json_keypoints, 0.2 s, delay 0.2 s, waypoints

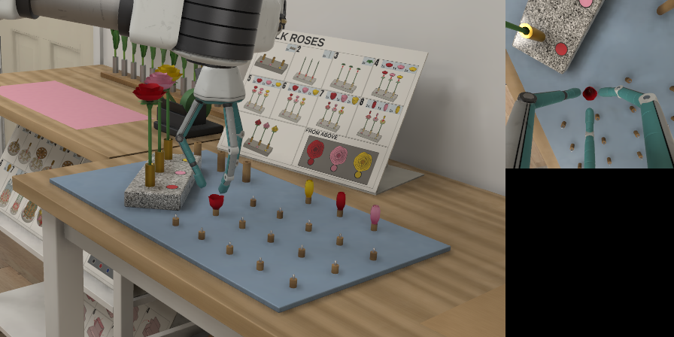R 526 -217 69, 0 0 -100, 71 -71 0, 35, tips 0 -24 199, 21 12 200, -21 12 199. Base. Camera -320 -1257 515, 64 71 -30, 76 -65 5
{"arm": {"points": [526.1, -216.5, 189.4, 506.5, -197.5, 69.4, 545.6, -236.5, 69.5], "thumb": [0.0, -24.1, 199.3], "index": [20.9, 12.0, 199.6], "middle": [-20.6, 11.8, 199.5]}, "base": [0.0, 0.0, 0.000]}

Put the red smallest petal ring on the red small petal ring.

{"arm": {"points": [526.8, -217.3, 165.1, 507.2, -197.3, 45.2, 545.8, -236.7, 45.0], "thumb": [0.0, -22.8, 199.2], "index": [20.9, 12.1, 199.6], "middle": [-20.6, 11.9, 199.4]}, "base": [-0.1, -0.5, 0.000]}
